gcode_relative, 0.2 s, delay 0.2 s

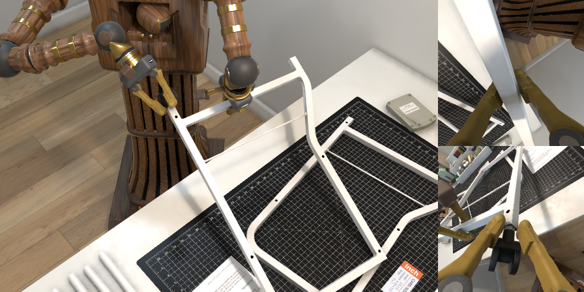R 448 93 1023, 45 65 -61, 13 -72 -68, 19. L 393 250 976, -40 -11 -91, -76 -52 39, 9. Camera 1299 252 1878, -65 -2 -76, -5 100 1

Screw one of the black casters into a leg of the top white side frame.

T1 G91 G1 X0.0 Y0.1 Z0.0 A-0.8 B-0.5 C0.5 S6.9
T2 G91 G1 X0.0 Y0.0 Z0.0 A0.0 B0.0 C0.0 S0.0
